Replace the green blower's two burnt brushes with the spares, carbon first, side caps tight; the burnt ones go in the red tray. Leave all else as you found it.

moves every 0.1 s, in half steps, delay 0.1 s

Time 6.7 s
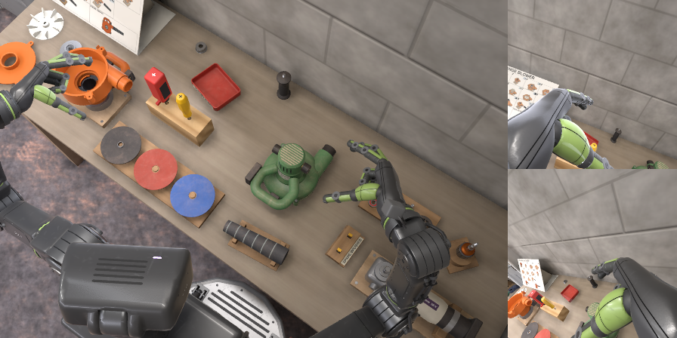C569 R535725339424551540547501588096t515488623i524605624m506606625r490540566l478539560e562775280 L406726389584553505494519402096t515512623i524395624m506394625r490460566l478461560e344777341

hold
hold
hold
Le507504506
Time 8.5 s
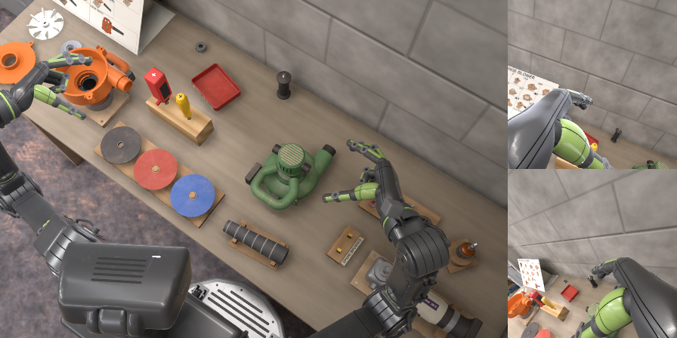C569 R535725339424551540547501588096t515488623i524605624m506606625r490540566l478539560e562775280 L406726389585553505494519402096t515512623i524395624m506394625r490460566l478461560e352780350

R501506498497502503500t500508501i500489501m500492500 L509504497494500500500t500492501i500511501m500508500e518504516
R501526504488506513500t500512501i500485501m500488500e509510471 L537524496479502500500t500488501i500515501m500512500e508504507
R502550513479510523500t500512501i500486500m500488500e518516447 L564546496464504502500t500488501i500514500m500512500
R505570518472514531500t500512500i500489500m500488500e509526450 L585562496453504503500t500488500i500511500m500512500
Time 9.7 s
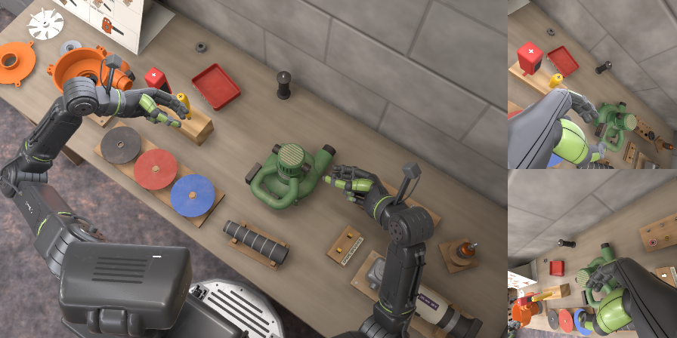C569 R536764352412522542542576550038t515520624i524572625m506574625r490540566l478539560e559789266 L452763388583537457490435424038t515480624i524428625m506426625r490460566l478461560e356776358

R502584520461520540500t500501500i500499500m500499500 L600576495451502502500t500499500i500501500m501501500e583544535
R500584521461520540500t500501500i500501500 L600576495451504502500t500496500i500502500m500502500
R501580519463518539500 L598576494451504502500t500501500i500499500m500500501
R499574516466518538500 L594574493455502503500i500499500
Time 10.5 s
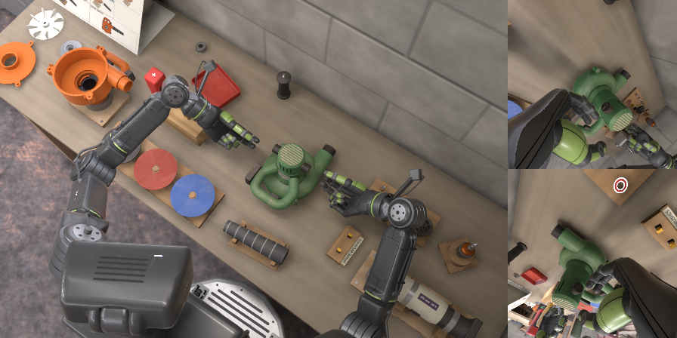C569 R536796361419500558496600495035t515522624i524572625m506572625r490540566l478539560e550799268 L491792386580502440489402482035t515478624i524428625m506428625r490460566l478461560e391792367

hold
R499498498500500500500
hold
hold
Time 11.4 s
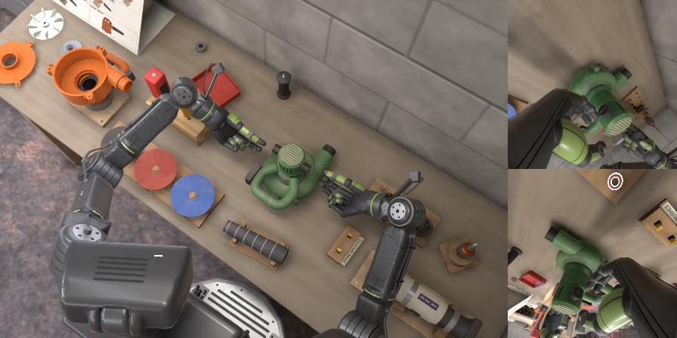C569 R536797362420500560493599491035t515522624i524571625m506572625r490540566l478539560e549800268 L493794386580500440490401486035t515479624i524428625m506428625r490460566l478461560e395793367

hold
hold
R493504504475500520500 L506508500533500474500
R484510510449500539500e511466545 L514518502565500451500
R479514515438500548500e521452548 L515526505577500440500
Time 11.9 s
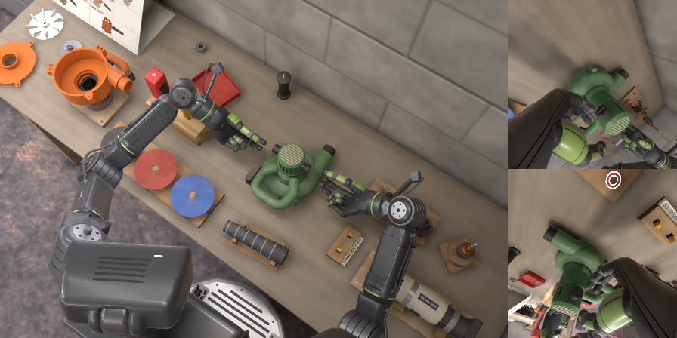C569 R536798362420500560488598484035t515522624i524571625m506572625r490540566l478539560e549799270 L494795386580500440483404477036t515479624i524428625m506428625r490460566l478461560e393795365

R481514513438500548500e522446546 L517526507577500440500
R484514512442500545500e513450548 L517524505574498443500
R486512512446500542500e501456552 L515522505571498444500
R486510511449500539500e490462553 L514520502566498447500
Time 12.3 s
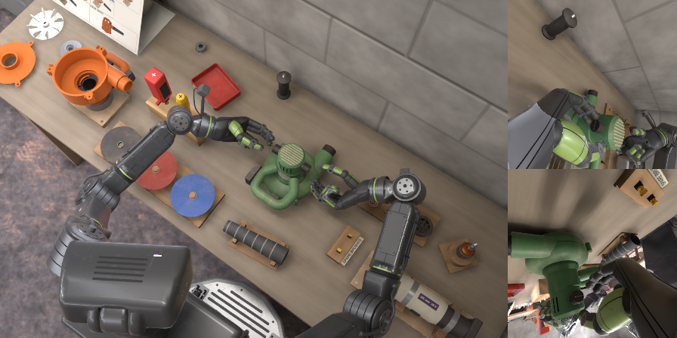C569 R532801366420500560458571444035t515522624i524571625m506572625r490540566l478539560e553788280 L498800388579500439449446433036t515479624i524428625m506428625r490460566l478461560e391806351

R484506510454500534500e481470555 L513516500565498451500e563546435
R482504511464500529500e474476551 L517510493556498458500e571534444
R479502513481500515500 L524504482535500475500
R479498513 L523498480514500489500
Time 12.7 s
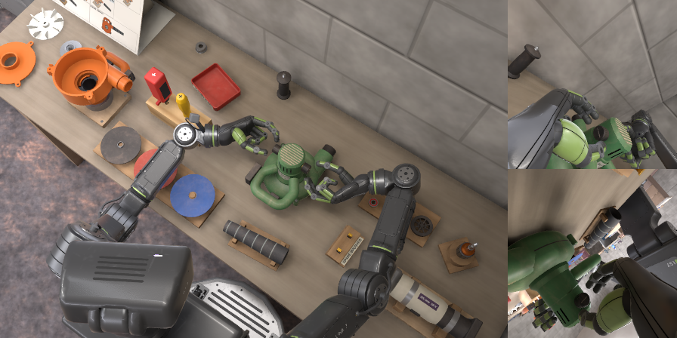C569 R529803368420500560444535425035t515522624i524571625m506572625r490540566l478539560e549782291 L501804389580500440440501420036t515479624i524428625m506428625r490460566l478461560e402816338

L512496487
R494498498500500500500 L502498494502500499500
R499498498
L499498498500500500500
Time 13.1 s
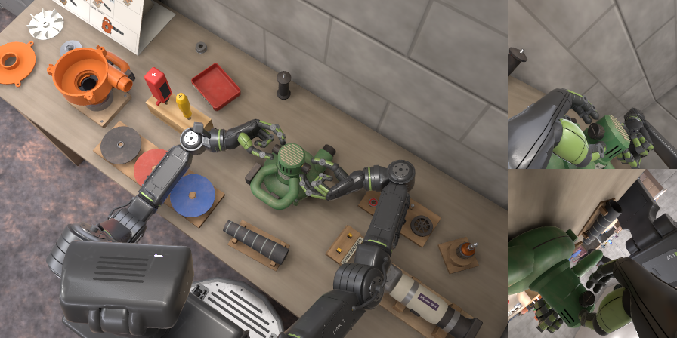C569 R526803370420500560443532424035t515522624i524571625m506572625r490540566l478539560e548781293 L504804386580500440440509420036t515479624i524428625m506428625r490460566l478461560e406817336

hold
hold
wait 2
R497496495
hold
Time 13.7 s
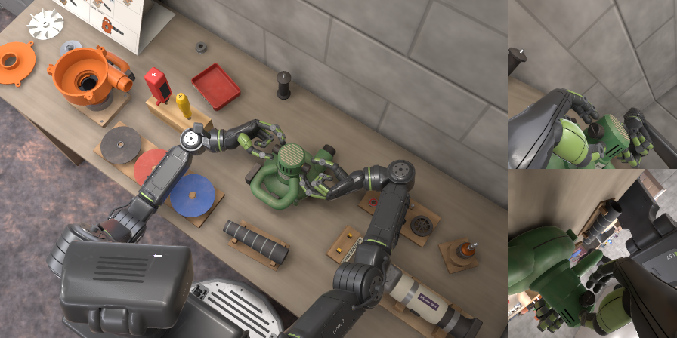C569 R526803370420500560443532424035t515522624i524571625m506572625r490540566l478539560e547781294 L504804386580500440440509420036t515479624i524428625m506428625r490460566l478461560e406817336

hold
hold
R496500499502502499500t500509500i500491500m500490500 L499498498498500501500t500491500i500509500m500510500
R496502499503502497500t500511500i500489500m500488500 L499498498497500503500t500489500i500511500m500512500
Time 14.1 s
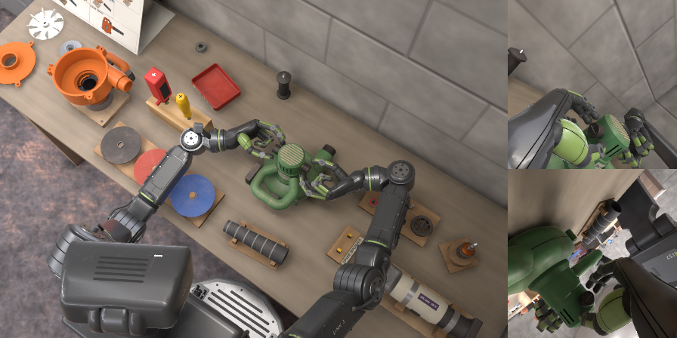C569 R526803370420500560443532424034t515522624i524571625m506572625r490540566l478539560e548782293 L504804386580500440440509420035t515478624i524428625m506428625r490460566l478461560e406817336

R499502498503500497500t500508500i500492500m500491500 L501498498497500503500t500489500i500511500m500511500
R499498498505500497500t501511497i499495499m500495498r500500499l501500499 L501498498495500503500t500497500i500505500
R499498498506500495500t503526490i498489496m500489494r500500497l501500497 L499498498494500505500t501493498i499503499m500504498
R499498498508500494500t505539480i497481492m499482490 L499498498494500507500t503476491i498510496m500511494r500499498l501500498
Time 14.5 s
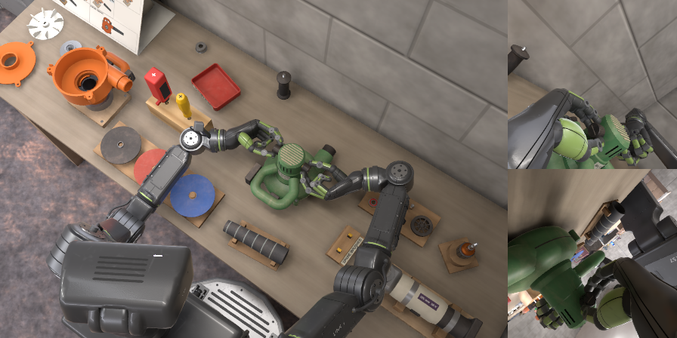C569 R525804370420500560443536426017t515530624i523563625m506563625r490540566l479539559e548783292 L504804386580500440440504420019t515472625i524438626m506438626r490460566l478461560e405817336

R499498496512500489500r500500497 L499498498489500509500t505463482i497517492m499518490r500500497
R499498496519500485500t504539480i497480492m499481491r500500497l501500497 L501498498481500513500t505465484m499517491l501500497
R499498496524500482500t503537481i497481492m500482491 L498496499476500518500t506465484i496519493m499518491r500500497
R501498496527500479500t502534483i497482493r500500497e518504474 L498498499473500521500i496518493r500500497l501500497
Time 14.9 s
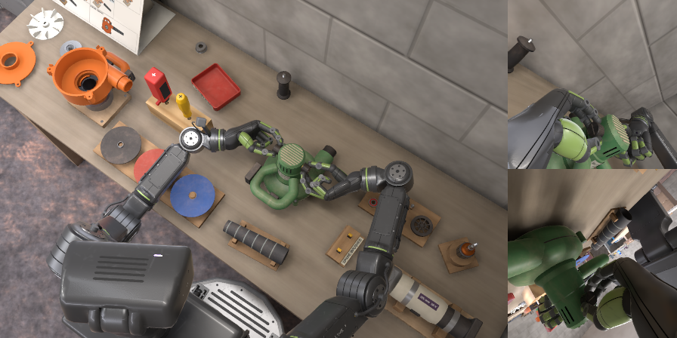C569 R525804371420500560447549430013t517533623i523562625m503561624r490540562l479539556e549784290 L504804386580500440440491420014t512468623i525439625m506439625r490460563l479461557e402816338

R501498496535500473500t501532485i498483494m502485493r500500497l500500498 L498498499465500527500t509468486i496517494r500500497
R501498496546500466500t499529487i498484494m503486494l500500498 L498498499456500535500t510471487i498515494m498517492r500500497l500500498
R501500496558500453500t497527488m503488494r500501498l500501498 L499500498442502547500t511474490i498513495m498515493r500499497l500500498
R502500499569500445500t495526489i497485494m502488494r500501498 L499500498431502555500t511477491i498511496m498514494l500500498
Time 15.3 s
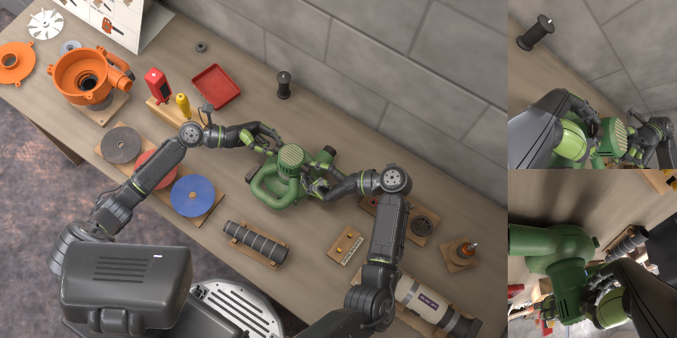C569 R525803370420500560461577449013t520533623i524562625m505561625r490539559l479539553e553786282 L504804386580500440446456428014t510468623i524440625m507438626r490460560l479461554e398812345

R502500499555500456500t495525490i497486495m501489495l500501499 L498500499445500544500t511479493i497510497r500499498l500499498
R501498498538502472500t498524491i497488496r500501499l500501499 L498500499462500530500t509480494i497510497m499512495r500499498
R501498496529502480500t501524491 L498498499472500523500t505482494i497510496m500508496l500499499
R499498496527500481500t502523491i498490496r499501499l500501499 L500496500475500520500t502481494i497511496m500506497r499499499l500499499
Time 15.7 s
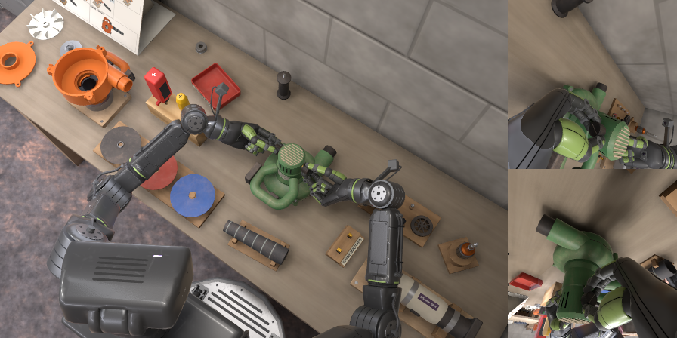C569 R526803371420500560486597482015t513532624i524561625m506563625r490541557l479541552e556790271 L504804386580500440464420452015t518470624i524438626m505442625r490459557l479460552e398805355

R499498498525500480500i498490497m499488495r499501499l500501499 L500496500473500519500t501482494i498511496r499499499
R499498498528500477500 L500496500470500522500t501479493i498513496m500507497l500499499
R499498498546500464500 L500496500454500534500t501476491r500498499
R499500498566500449500t503524491i498489496m500487494r500502500 L500496500435500549500i497514495m500508496
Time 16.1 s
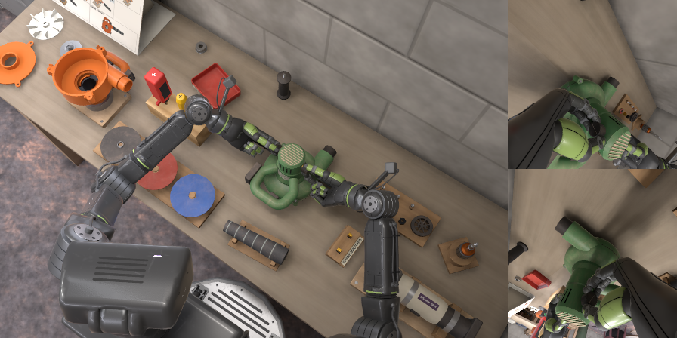C569 R526803371420500560503600503014t513532624i524560625m505563625r490541556l478542551e556793266 L504804386580500440479407471015t517470624i524438625m505441625r490458556l478459551e401801360

R499500496576498441500 L500496500424500559500
R499500496579498440500e481534438 L500498500421500560500
R499500498579500440500 L500498500421500560500t501477491i498513495m501508496
R499500498573500445500 L499498498429502556500e574442526
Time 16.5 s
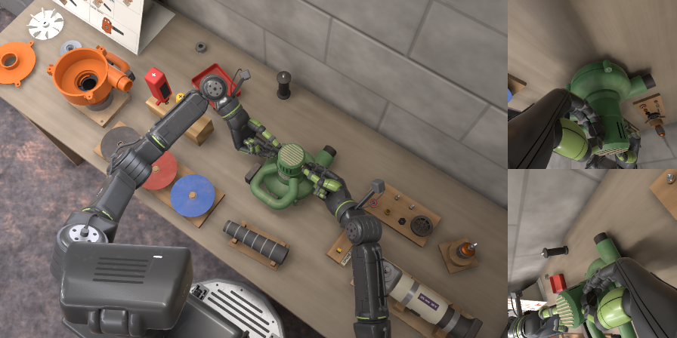C569 R525803370420500560540573555014t514532624i525560625m505563625r490543556l478542551e554799253 L504804386580500440519405526015t516470624i523438625m505441625r490457556l478459551e413792368

R499500498544500463500 L499498498456500535500
R501500498517502486500 L498498499483500514500
L498498499496500501500t504475491m500509496
hold
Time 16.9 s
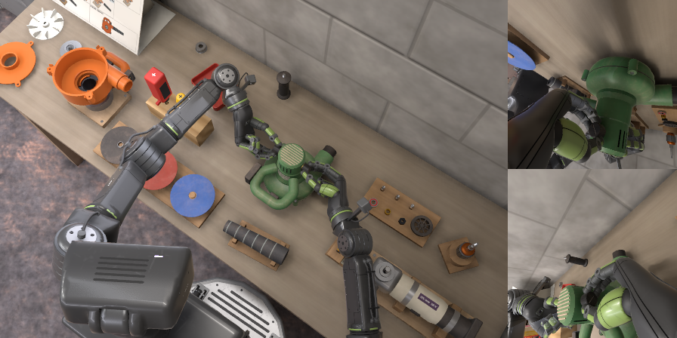C569 R525803370420500560554545571014t514532624i525560625m505563625r490543556l478542551e550803247 L504804386580501440538422550015t514470624i524439625m506441625r490457556l478459551e423784372

Rt502519493i498493497m500491496 Lt503480494i498510497m500507497
R500500500498500501500t501507498i499498499m500497499 L498498499503500497500t501493498i499503499m500503499
R500500500494500505500t500499500i500501500m500501500 L498498499506500495500t500501500i500499500m500499500
R501500498491500508500t500497500i500503500m500503500 L498498499508500494500t500503500i500497500m500497500
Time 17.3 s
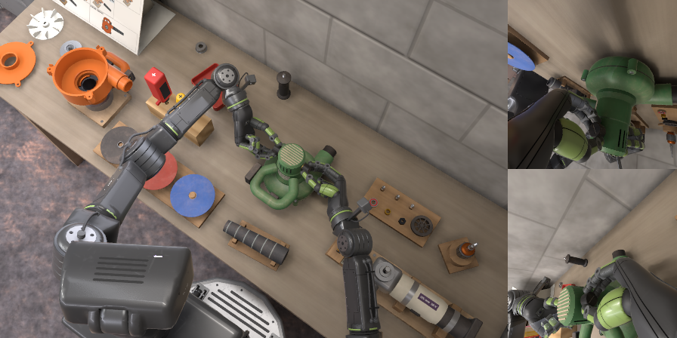C569 R525803370420500560554547570016t514531624i525561625m505563625r490543556l478542551e550804247 L504804386580500440537421549017t515470624i524438625m506440625r490457556l478459551e423784372

R499498498486500512500t500496500i500505500m500505500 L498498499514500488500t500505500i500495500m500495500
R498498499464500529500t500494500i500508500m500507500r500498503l500498504 L499498498538498470500t500506500i500493500m500490500r500502504l500500503
R499496502440500547500t501494500i499507500m501504500r500499503l500499503 L499498498563498450500t500504500i500495500m500491500r500501503l500501503
R500496500429500554500t501497500r500498507l501498506 L499498498574500441500t500501500m500495500r500502507l501502506
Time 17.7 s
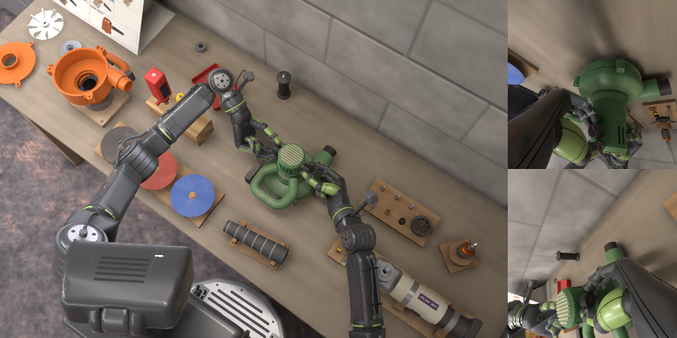C569 R526803370420499560544568559028t514526624i525567625m505569625r490542558l478541553e551802249 L504804386580500440524408531029t515476624i524432625m506433625r490458558l478459552e418788371

R498496499427500555500r500500504 L498498499577500440500r500501504l500501504e427540472
R499498498427500555500r500500504l500500503 L498498499576500441500m500501500l500500503
R501498498427500555500r500500502l500500502 L499496498576500441500r500500502l500500502
R500500500426500557500r500500502l500500502 L501496498577500440500r500500502
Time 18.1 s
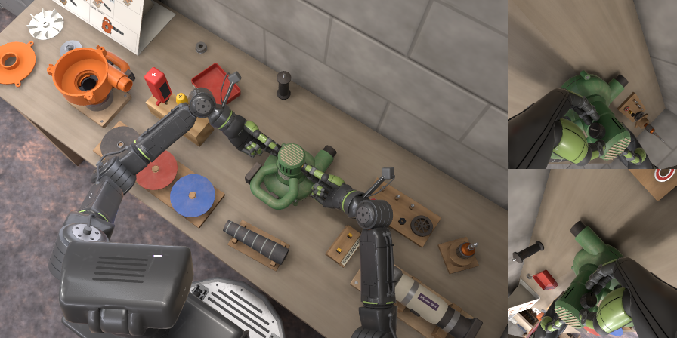C569 R526803370420500561508599511031t515524624i524570625m506570625r490541563l478540557e556795261 L504804386580500440481405474031t515476624i524430625m506430625r490459562l478460557e402797365

R498500499429500556500 L501498498574500441500r500500502
R499498498429500556500r500499501 L499498498574500441500r500500502l501500501
R499498498432500553500r500499501 L499498498572498442500
R499498498434500551500 L499500498571498446500
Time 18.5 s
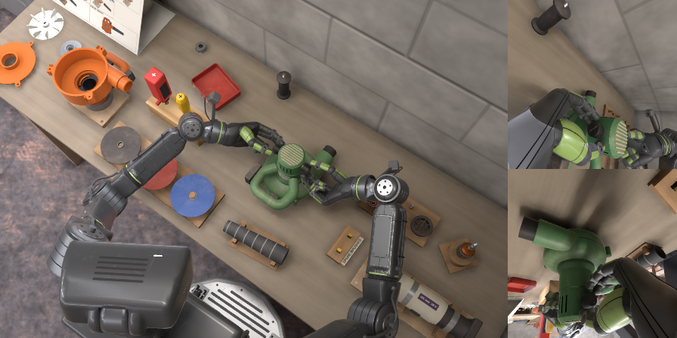C569 R526803370420500561468585459031t515524624i524570625m506570625r490541565l478539559e555789275 L504804386580500439448449432031t515476624i524430625m506430625r490459565l478460559e395807352

R499500498438500548500 L501498498567500449500r500501501l500501501
R499500498454500536500 L501498498551500461500e551532449
R499500498478500516500 L501500498525498480500
L499498496
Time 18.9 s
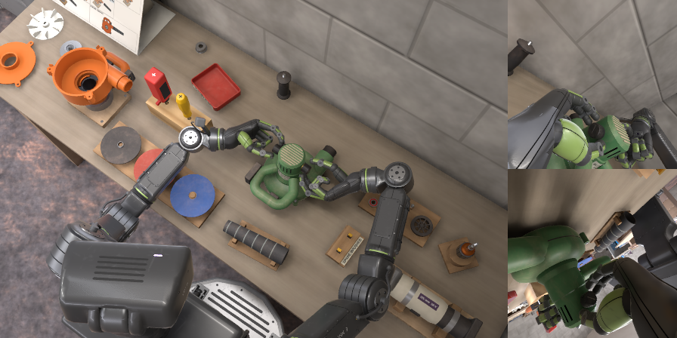C569 R526804370420500560448550431031t515524624i524570625m506570625r490540566l478539559e550785288 L504804386580500440440499420031t515476624i524430625m506430625r490460566l478461560e401815340

hold
hold
hold
hold
R500500500
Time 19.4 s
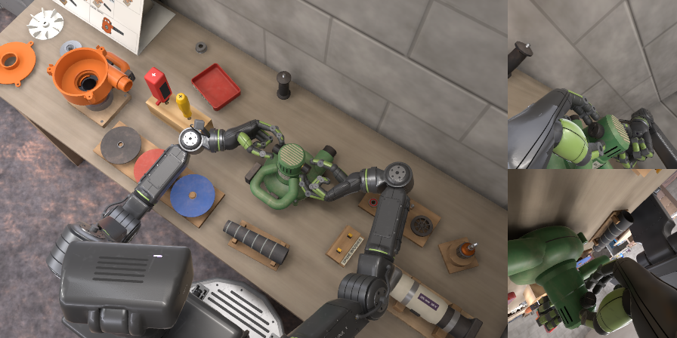C569 R526804370420500560448550431031t515524624i524570625m506569625r490540566l478539559e550784288 L504804386580500440440500420031t515476624i524430625m506430625r490460566l478461560e402816338

hold
hold
hold
R499496498502502499500t500504500i500491500m500496500 L501498498498504499500t500496500i500505500m500505500
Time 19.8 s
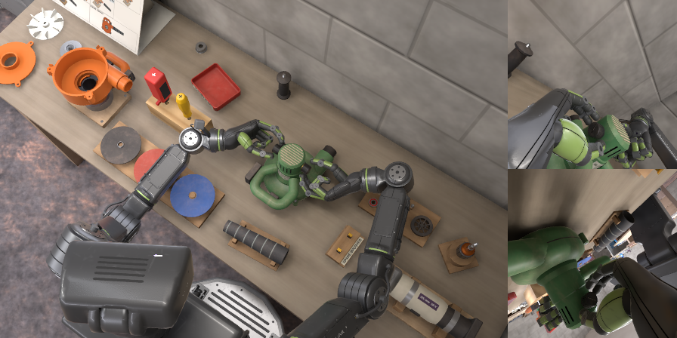C569 R526804371420500560448550431031t515524624i524570625m506570625r490540566l478539559e550784288 L504804386580500440440500420031t515476624i524430625m506430625r490460566l478461560e402816338

R497496495504504499500 L502498499498506501500
R499496496505502497500t500504500i500497500m500496500 L502498499497504503500t500496500i500505500m500505500
R499498496506500495500t500504500i500497500m500496500 L500496500496502505500t500496500i500505500m500505500
R499498498508500494500i500501500m500496500 L498496499492500506500
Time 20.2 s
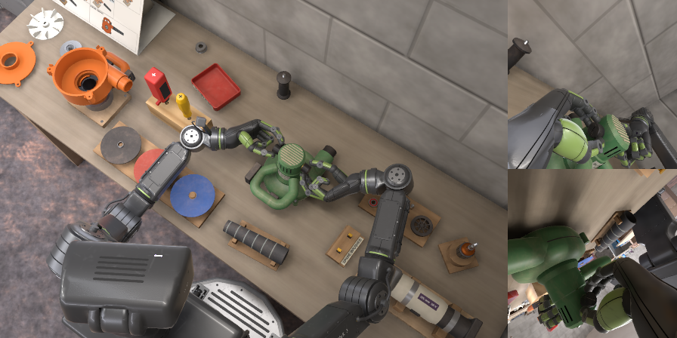C569 R526804370421500562448553433022t515528624i524564625m506566625r490540566l478539559e550785287 L504804386579500438438497421022t515472624i524436625m506435625r490460566l478461560e403815339

R499498498514500489500t500503500i500501500m500496500 L499498498486500511500t501500500i500501500m500501500
R501496498533500472500t500504499i499499500m500498499e518506468 L499498498467500528500t502488496i499505498m500505497r500500498l501499499
R501496498553500455500t501516495i499492498m500493497r500500498l501500499 L499498498447500545500t503477492i498510496m499510495r500500497l501500497
R501498498566500447500t502525490i498486496m499487494r500500497l501500497 L499498498433500555500t503473490i498513495m499513494
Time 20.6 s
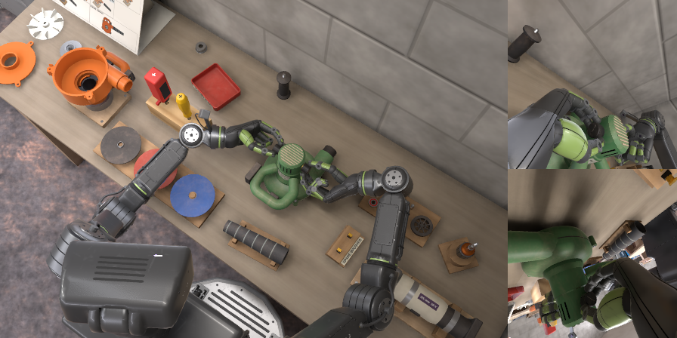C569 R526804370421500562457571445019t515530624i524564625m506564625r490540565l478539559e553787283 L504804386578500438440473425018t515470624i524438625m506438625r490460565l479461559e399813343

R501498498572500442500t503530488i498485495m499484493 L498498499426500559500r500500497l501500497
R501498498575500439500r500500497 L498498499423500562500t503474490i498514495m500513494r500500497l501500497
R501498496577500438500t502527489r500500497l501500498 L498498499422500564500t503475491m500513495
R501498496577500438500t502525490i498489496m500487494l501501498 L498498499422500564500t503476491i497513496m500512495r500500497l500500498
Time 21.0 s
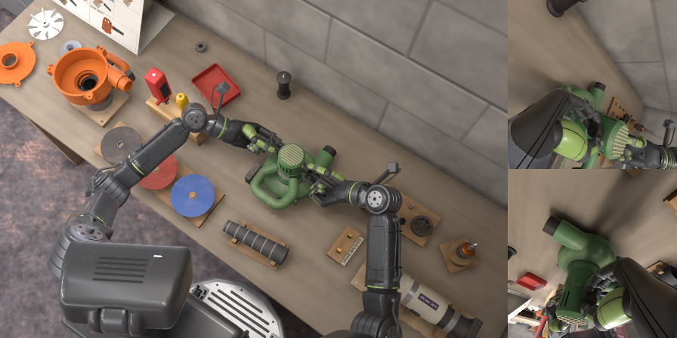C569 R526803370421500562495600494014t516532624i524561625m505562625r490540562l479539556e556792269 L504804386579500438465417456015t515469624i525439625m506438625r490460561l479461555e397803357

R499498496577500438500t501522492i498491497m501489496r500500497l500500498 L498498499422500564500t503478492i497511496m499511495r500500497l500500498
R499498498577500440500t501519493i498492497m501491496l500500498 L498498499423500562500t502480493i497510497m499510496l500500498
R499498498577500440500t500517494i498493498m501492497r500501497l500500498e477530443 L496498499423502562500t502483494i498508497m500508496r500499498l500499498
R499498498577500440500t500515495i499494498m500493497l500501498 L497498497425502563500t502485495m500507497
